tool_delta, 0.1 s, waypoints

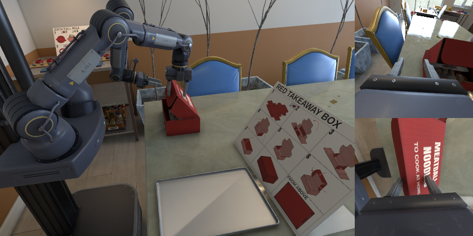R -23 402 868, -14 99 -1, 98 14 14, 62. L -123 427 1062, 92 36 16, 18 -5 -98, 54. Base. Camera 571, -3 52 85, 100 5 0

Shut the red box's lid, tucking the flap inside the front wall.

R500501501500500500499 L515451502501482502506 B500500500
